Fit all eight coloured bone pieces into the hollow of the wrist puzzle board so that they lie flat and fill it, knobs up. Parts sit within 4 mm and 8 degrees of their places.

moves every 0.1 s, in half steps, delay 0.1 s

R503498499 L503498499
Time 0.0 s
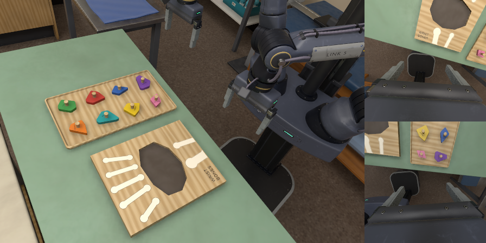C550 R518633454500600500431500572110e584555491 L563640375500600500431500573110e638560376

B500498505
B502494516
B503489532
B505484546
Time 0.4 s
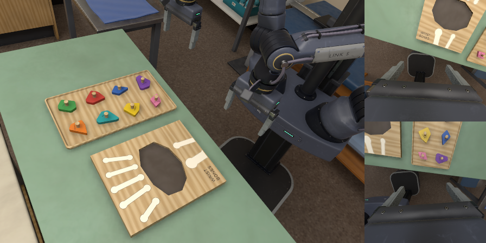C550 R517632450500600500429500570110e582555491 L564639373500600500429500570110e639560376

B506480557
B507478565
B508477569
B508476569
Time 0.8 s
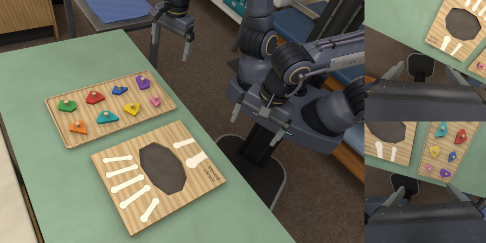C550 R509633430500600500417500556110e568555483 L570639362500600500417500556110e643560379

B507478565
B506481557
B505485543
B503489530
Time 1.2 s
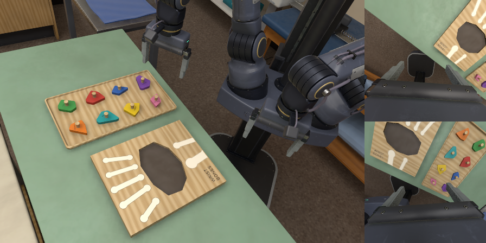C550 R506633409500600500408500540110e553555470 L577640353500600500408500540110e647560384

B501495515
hold
hold
hold
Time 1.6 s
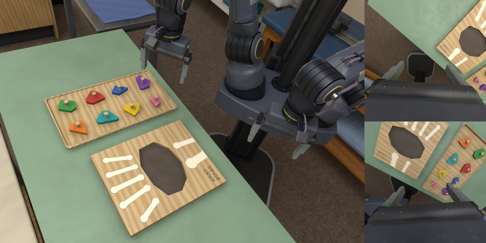C550 R506632404500600500407500536110e549555467 L580639352500600500407500536110e648560385

hold
R489508517500498500492
R474520534500494500477
R459532551500490500500
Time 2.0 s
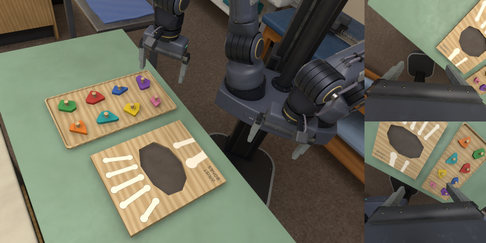C550 R504634406500600500406500535110e549555467 L579639352500600500407500536110e647560385

R449542562500488500460
R440552571500488500500
R436558575499486502460
R435562577499486502467
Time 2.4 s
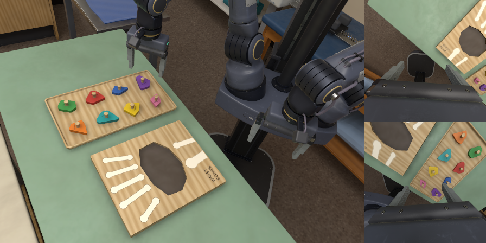C550 R491644420501600500404501526079e548555465 L579639352500600500407500536110e647560385

R436566578501488503467
R438574574501488503500
R444578566500488500487
R454578555500490500500
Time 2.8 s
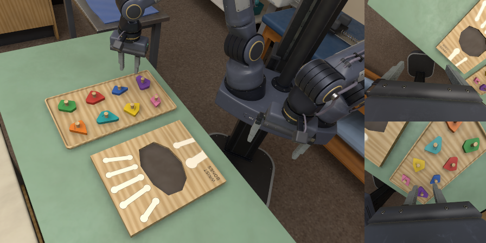C550 R477660436501600500401501517032e540558459 L579639352500600500407500536110e647560385

R462576544501492503497
R477564529501494503500
R489554517
R496538507499498502500
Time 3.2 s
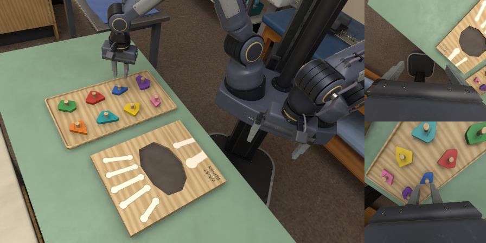C550 R469676445501600500401500511027e528565454 L579639352500600500407500536110e647560385

R501524503
R501512503
hold
R502500501
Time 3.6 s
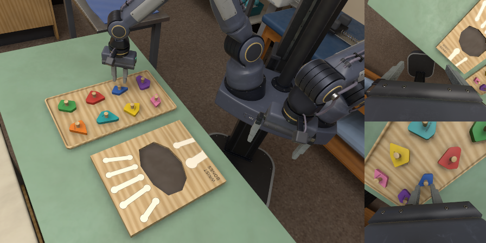C550 R469682445500600500401500511027e524568453 L579639352500600500407500536110e648560385

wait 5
R504496500
hold
R504496502
hold
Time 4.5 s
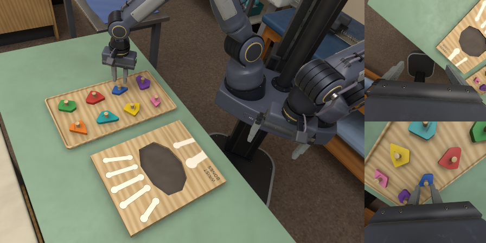C550 R469682445500600500401500511027e524567453 L579639352500600500407500536110e647560385

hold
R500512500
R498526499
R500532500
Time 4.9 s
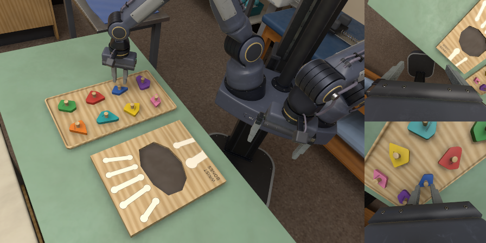C550 R469684445500600500401500511027e524568453 L579639352500600500407500536110e647560385

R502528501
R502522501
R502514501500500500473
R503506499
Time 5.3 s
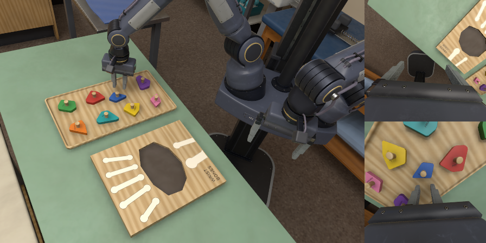C550 R469690445500600500401500511027e520571451 L579639352500600500407500536110e647560385

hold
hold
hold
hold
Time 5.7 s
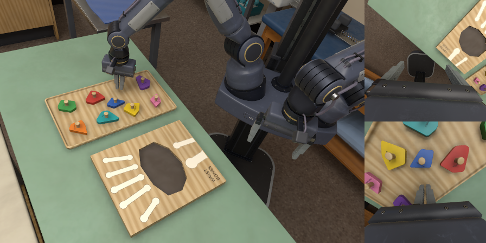C550 R469690445500600500401500511000e519572451 L579639352500600500407500536110e648560385

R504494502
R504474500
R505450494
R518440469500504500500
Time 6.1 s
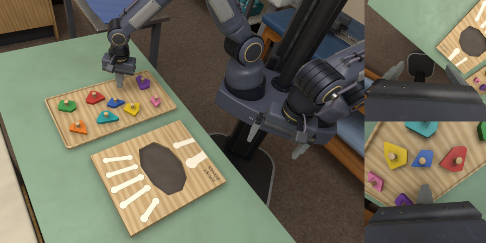C550 R469686445500600500401500511000e521570452 L579639352500600500407500536110e647560385

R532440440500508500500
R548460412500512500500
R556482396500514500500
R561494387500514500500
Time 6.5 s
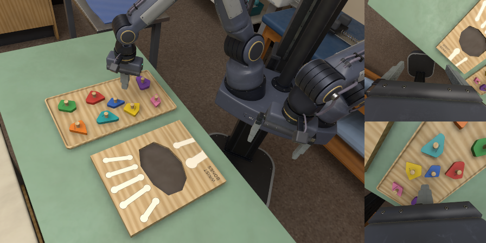C550 R477676429500600500402500518000e529564451 L580639352500600500407500536110e647560385

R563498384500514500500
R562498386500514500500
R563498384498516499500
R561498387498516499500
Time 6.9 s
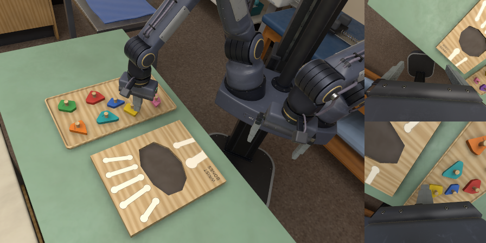C550 R490676404500600501404500528000e532563442 L579639352500600500407500536110e647560385

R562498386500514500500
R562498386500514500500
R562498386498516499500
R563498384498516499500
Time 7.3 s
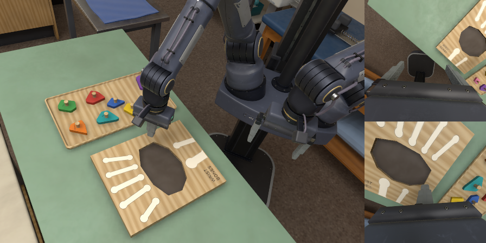C550 R503676378500600501408500539000e535565429 L579639352500600500407500536110e647560385

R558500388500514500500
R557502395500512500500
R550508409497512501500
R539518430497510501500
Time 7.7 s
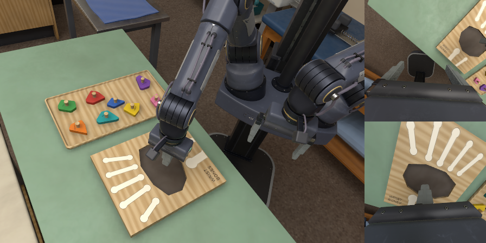C550 R515677354500600501413500549000e540570414 L579639352500600500407500536110e647560385

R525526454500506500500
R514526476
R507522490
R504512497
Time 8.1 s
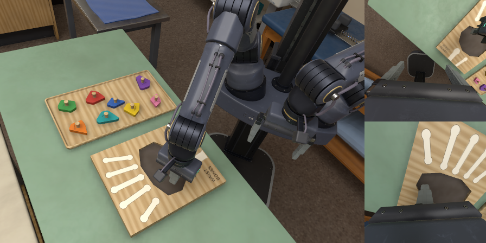C550 R520682345500600501415500552000e543576404 L579639352500600500407500536110e648560385

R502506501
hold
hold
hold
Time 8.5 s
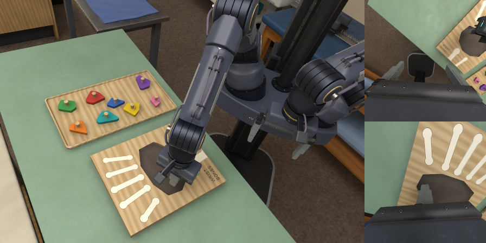C550 R520684345500600501415500552000e543577403 L579639352500600500407500536110e648560385

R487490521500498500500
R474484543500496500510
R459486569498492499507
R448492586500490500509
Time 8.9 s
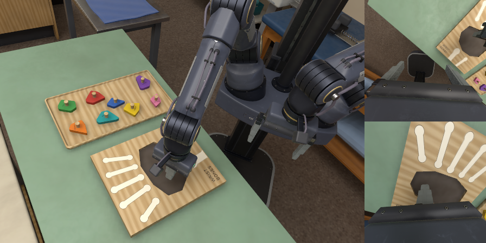C550 R516682351500600500413500550000e541575406 L579639352500600500407500536110e647560385

R437496603500488500500
R435498608500486500513
R431498611500486500500
R430498613500488500506
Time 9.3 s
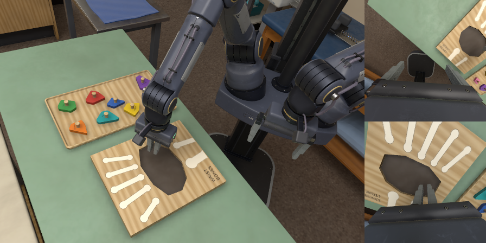C550 R502682373501600500409501541010e534570420 L579639352500600500407500536110e647560385

R431498615502488501500
R433498612502486501504
R430498613499486502500
R431498611499486502503
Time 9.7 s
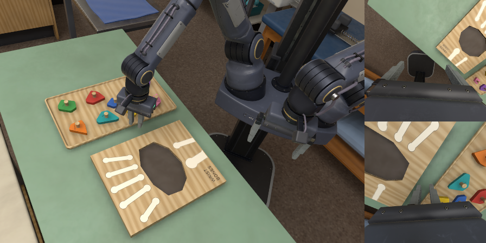C550 R486682398500600500405500532020e528568434 L579639352500600500407500536110e647560385

R437498603502488501500
R446498589502490501500
R455496576500490500500
R466496559500492500503
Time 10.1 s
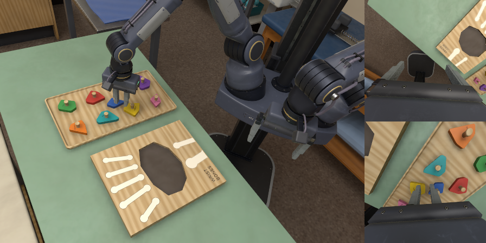C550 R473682420500600500403500523023e524569444 L579639352500600500407500536110e647560385

R479498538
R487500525502498501500
R494498513
R496498507
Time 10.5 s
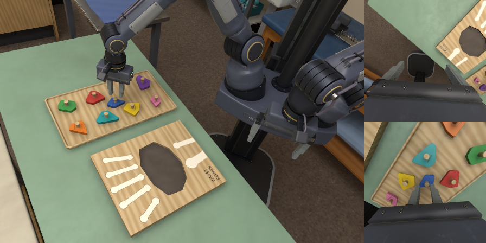C550 R468682427500600500402500520026e522570447 L579639352500600500407500536110e648560385

R500498504
hold
hold
R502510501
R502522501
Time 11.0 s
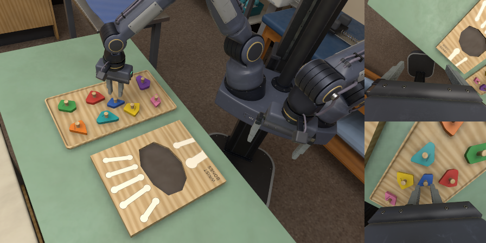C550 R467682428500600501402500520026e522570448 L579639352500600500407500536110e647560385

R502530501
R502530501
R502522501
R502514501
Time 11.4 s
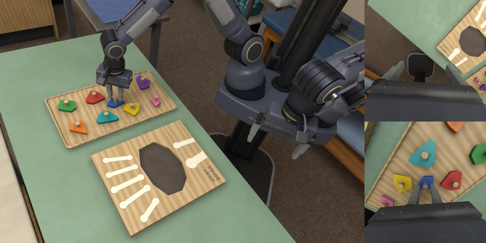C550 R467688428500600501402500520026e519573446 L579639352500600500407500536110e647560385

R502506501
hold
hold
R504498502500500500474
hold
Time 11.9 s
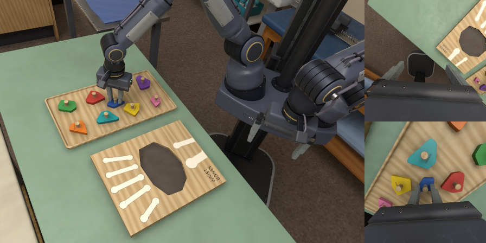C550 R467690428500600501402500520026e518574446 L579639352500600500407500536110e648560385

hold
hold
hold
hold
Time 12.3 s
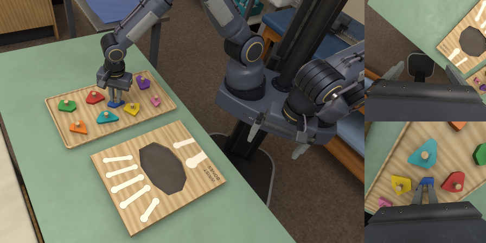C550 R467690428500600501402500520013e518574446 L579639352500600500407500536110e647560385

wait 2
R503472499
R506448492
R521436471499502502500
R539442444500506500500
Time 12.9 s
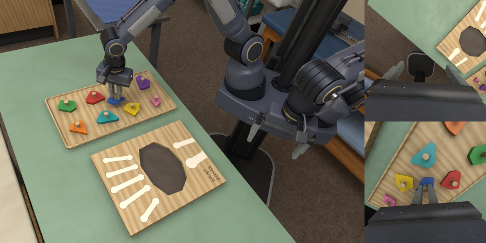C550 R468683426500600500402500521013e520571447 L579639352500600500407500536110e647560385

R555460418500508500500
R566482399500510500500
R572492388500512500500
R573498389498512499500
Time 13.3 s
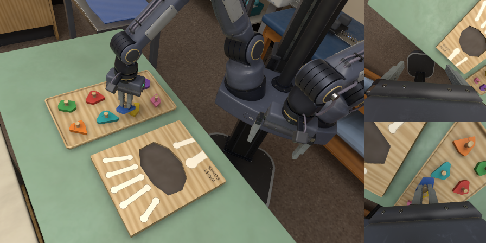C550 R480676407500600501404500527013e528566443 L579639352500600500407500536110e647560385

R572498393498512499500
R572498393500512500500
R572498393500510500500
R572498393498510499500
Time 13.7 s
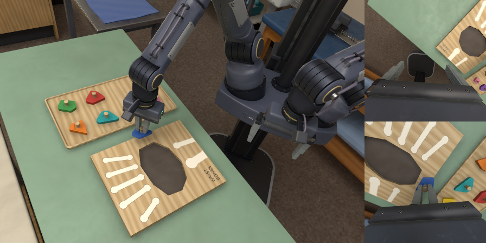C550 R496676383500600501407500536013e531567432 L579639352500600500407500536110e647560385

R573498389498512499500
R573500391500512500500
R565502401500510500500
R557506412497508501500
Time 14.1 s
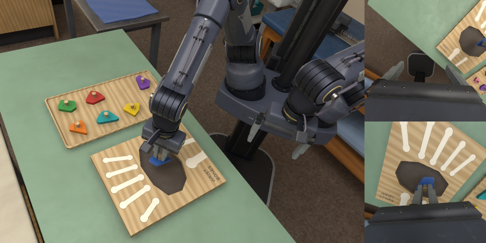C550 R511676359500600501410500544013e536570418 L579639352500600500407500536110e647560385

R544518435497506501500
R531526455500504500500
R519526476500502500500
R509522491
